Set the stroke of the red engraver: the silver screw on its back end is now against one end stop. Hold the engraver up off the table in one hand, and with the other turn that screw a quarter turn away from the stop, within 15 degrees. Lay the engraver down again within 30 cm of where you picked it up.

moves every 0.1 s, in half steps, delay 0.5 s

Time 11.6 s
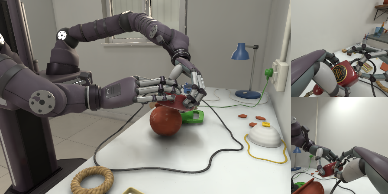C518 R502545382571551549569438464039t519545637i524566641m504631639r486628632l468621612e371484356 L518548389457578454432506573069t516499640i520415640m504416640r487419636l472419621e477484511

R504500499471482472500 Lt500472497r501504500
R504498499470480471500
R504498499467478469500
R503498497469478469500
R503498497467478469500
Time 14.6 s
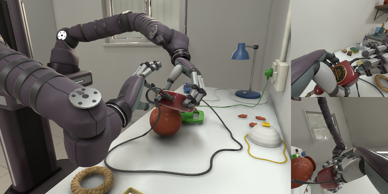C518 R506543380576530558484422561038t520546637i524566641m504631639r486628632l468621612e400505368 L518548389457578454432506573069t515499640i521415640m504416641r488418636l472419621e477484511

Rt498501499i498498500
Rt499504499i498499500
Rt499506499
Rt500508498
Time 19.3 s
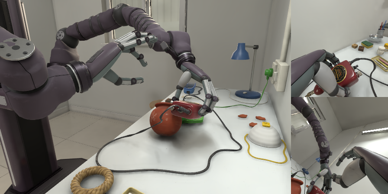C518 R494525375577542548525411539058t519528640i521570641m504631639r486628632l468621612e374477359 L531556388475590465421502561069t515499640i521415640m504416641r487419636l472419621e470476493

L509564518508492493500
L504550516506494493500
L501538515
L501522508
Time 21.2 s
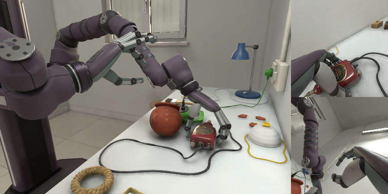C518 R494525375577542548525411539058t519528640i521570641m504631639r486628632l468621612e375477359 L542581393494598481411504546086t515509640i521407641m504408641r487411636l472408621e461486474

hold
L500490504
L500476504
L499452509
L500426511e508456527
L496404512
L491388516
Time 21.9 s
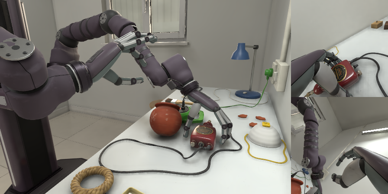C518 R494525375577542548525411539058t519528640i521570641m504631639r486628632l468621612e375477359 L542581393494598481411504546098t515515640i521402641m504401641r487401636l472398621e461486474

L486384520
L479386523
L475398524
L474410522
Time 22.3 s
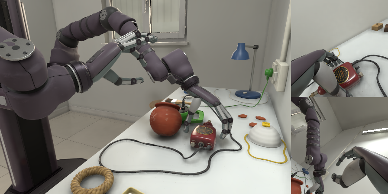C518 R494525375577542548525411539058t519528640i521570641m504631639r486628632l468621612e375477359 L542573393495598480411504546098t515515640i521402641m504401641r487401636l472398621e462479477

L478426521
L483438517
L486456514
L490474508
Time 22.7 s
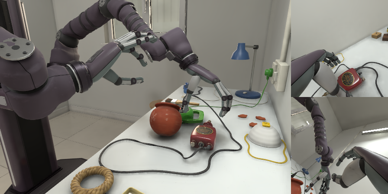C518 R494525375577542548525411539058t519528640i521570641m504631639r486628632l468621612e374477359 L541557396495598480411505546098t515515640i521402641m504401641r487401636l472398621e460468482

hold
hold
hold
hold
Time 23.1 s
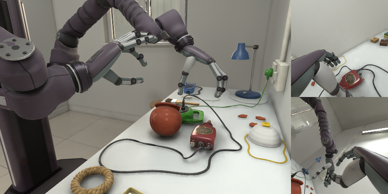C518 R494525375577542548525411539058t519528640i521570641m504631639r486628632l468621612e375477359 L537544399495598480411504546098t515515640i521402641m504401641r487401636l472398621e457458487

hold
hold
hold
hold
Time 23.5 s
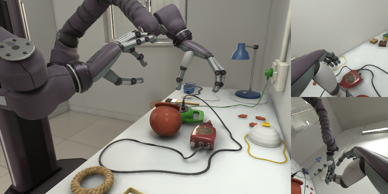C518 R494525375577542548525411539058t519528640i521570641m504631639r486628632l468621612e375477359 L536541399494598481411504546098t515515640i521402641m504401641r487401636l472398621e456456488

hold
hold
hold
hold
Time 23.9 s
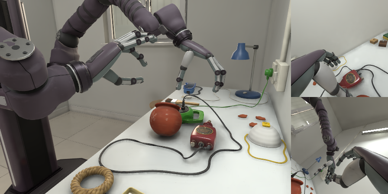C518 R494525375577542548525411539058t519528640i521570641m504631639r486628632l468621612e375477359 L536541400494598481411504546098t515515640i521402641m504401641r487401636l472398621e456456488

hold
hold
hold
hold
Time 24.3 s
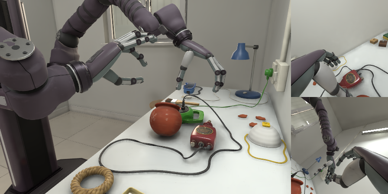C518 R494525375577542548525411539058t519528640i521570641m504631639r486628632l468621612e375477359 L536541400494598481411504546098t515515640i521402641m504401641r487401636l472398621e456456488

done
